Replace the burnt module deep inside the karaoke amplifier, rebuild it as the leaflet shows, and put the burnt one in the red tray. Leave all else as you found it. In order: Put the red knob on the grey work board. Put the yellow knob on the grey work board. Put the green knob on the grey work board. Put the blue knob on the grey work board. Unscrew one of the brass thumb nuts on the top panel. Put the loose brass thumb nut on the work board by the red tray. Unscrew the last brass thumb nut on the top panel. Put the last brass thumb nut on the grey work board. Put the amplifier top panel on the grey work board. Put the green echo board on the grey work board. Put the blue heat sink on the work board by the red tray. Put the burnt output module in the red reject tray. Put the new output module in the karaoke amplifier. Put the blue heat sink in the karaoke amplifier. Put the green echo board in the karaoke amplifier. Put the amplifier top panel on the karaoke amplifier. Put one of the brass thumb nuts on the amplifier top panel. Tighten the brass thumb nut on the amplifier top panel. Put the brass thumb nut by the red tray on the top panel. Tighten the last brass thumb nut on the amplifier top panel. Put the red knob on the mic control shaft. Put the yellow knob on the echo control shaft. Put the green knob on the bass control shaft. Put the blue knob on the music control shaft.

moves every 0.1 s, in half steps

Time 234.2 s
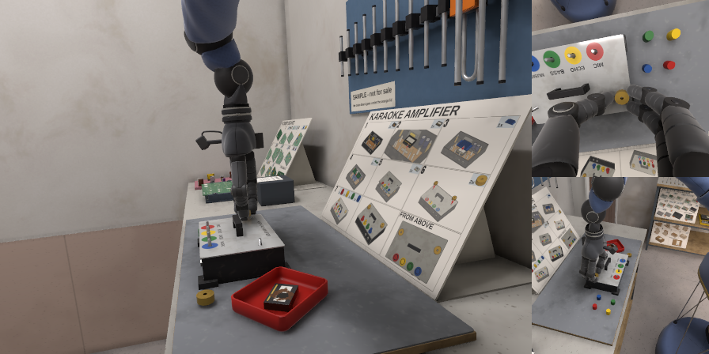C509 R489541415500600500494500600022t500477676i515521677m485521678e499426311

R499496502500406500500e487480502
R499498502500406500500m500501500
R499496504500410500500
R499498502500414500500
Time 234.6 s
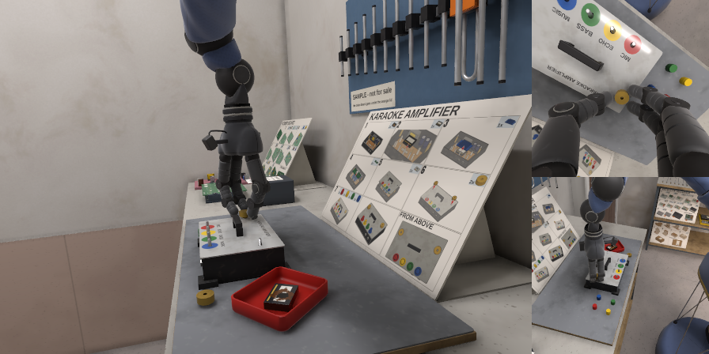C509 R489541416500600500436500577024t500476677i515522678m485522678e496421312

R499498502501416498500
R499496502501412498500i500501500
R497496503500408500500
R496498505500406500500
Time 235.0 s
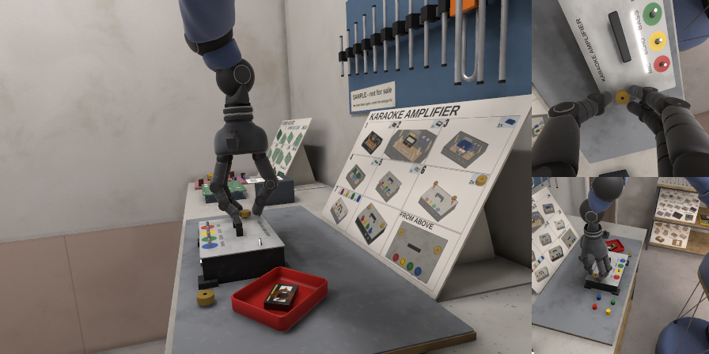C509 R489541416500600500401500511024t500476677i515523678m485523678e494418313

R499498504500404500500e482478509
R499496504500402500500
R495496503501402498500e479474508
R495498503501402498500
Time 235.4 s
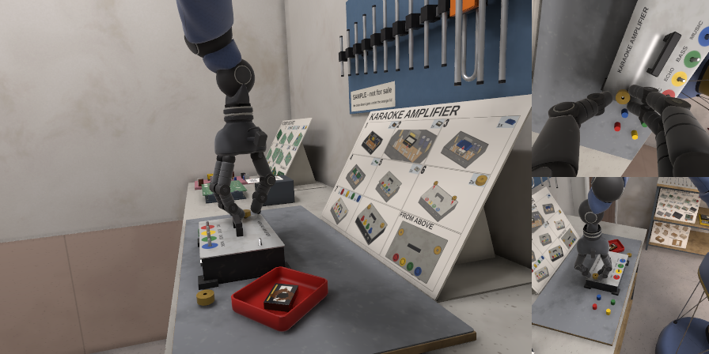C509 R489541417500600499415499448024t500476677i515523678m485523678e489412315

R495498503500402500500e479476508
R495498503500402500500
R496498501500402500500e476474509
R496498501500404500500
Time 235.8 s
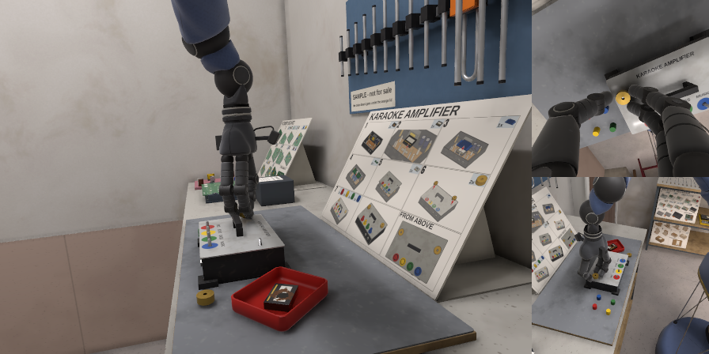C509 R488541417500600499483499401024t500476677i515523678m485523678e483406318

R496496501502404501500
R494498500502402501500e474476509
R496498499500402500500
R496496501501402498500
